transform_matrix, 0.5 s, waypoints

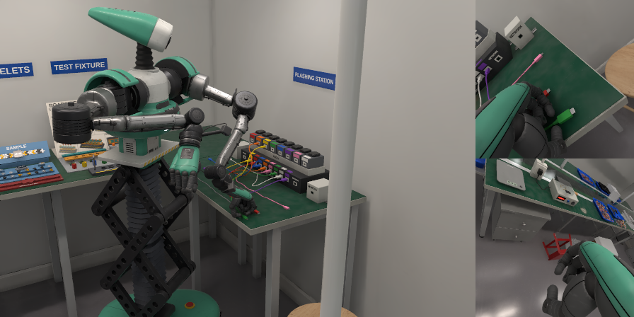R 377 -359 250, 0 0 -100, 26 -97 0, 8, tips 18 30 107, 18 64 108, 6 44 74, -10 40 66, -21 39 60. L 371 51 -5, 0 0 -100, -68 -74 0, 7, tips 18 -31 106, 18 -63 107, 6 -43 74, -10 -40 66, -22 -39 59. Base. Camera 935 -1410 763, -35 88 -32, 93 37 0
right matrix: 0.965 0.262 -0.001 0.377 0.262 -0.965 -0.002 -0.359 -0.002 0.002 -1.000 0.250; gripper: 0.008; thumb: 0.018 0.030 0.107; index: 0.018 0.064 0.108; middle: 0.006 0.044 0.074; ring: -0.010 0.040 0.066; little: -0.021 0.039 0.060
left matrix: 0.735 -0.678 -0.002 0.371 -0.678 -0.735 0.003 0.051 -0.003 -0.001 -1.000 -0.005; gripper: 0.007; thumb: 0.018 -0.031 0.106; index: 0.018 -0.063 0.107; middle: 0.006 -0.043 0.074; ring: -0.010 -0.040 0.066; little: -0.022 -0.039 0.059
base: 0.000 0.000 0.000

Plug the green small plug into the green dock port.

right matrix: 0.965 0.262 -0.001 0.377 0.262 -0.965 -0.003 -0.359 -0.001 0.002 -1.000 0.251; index: 0.017 0.063 0.108
left matrix: 0.736 -0.678 0.000 0.371 -0.678 -0.736 0.002 0.052 -0.001 -0.001 -1.000 -0.007; gripper: 0.002; thumb: 0.018 -0.035 0.106; index: 0.019 -0.059 0.108; little: -0.021 -0.039 0.059
